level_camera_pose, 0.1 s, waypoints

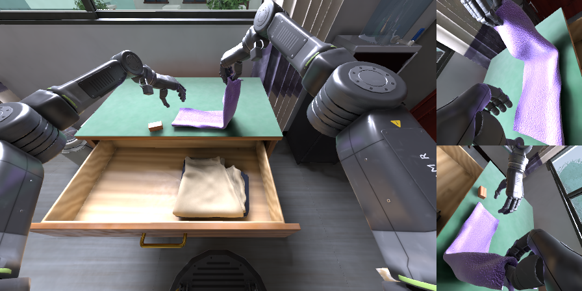R 51 276 565, 7 97 24, -96 0 28, 1, tips 17 43 123, 19 61 126, 5 58 125, -13 52 122, -27 55 109. L -191 366 565, -2 98 22, -84 10 -54, 54, tips 15 -12 124, 21 -82 125, 4 -82 125, -13 -82 121, -27 -84 109. Base. Head 0 39. Camera 632, 0 76 65, 100 0 0
R513569391507597524404500528001t500500500i500500500m500500500r500500500l500500500 L452591391498598522416510446054t500500500i500500500m500500500r500500500l500500500 B500500500 E500500

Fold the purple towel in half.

R511568392507597524404500528000t505536477i501474488m500487494l500501500 L452591391498598522417510446054i500501500r500501500 B500499500 E503499
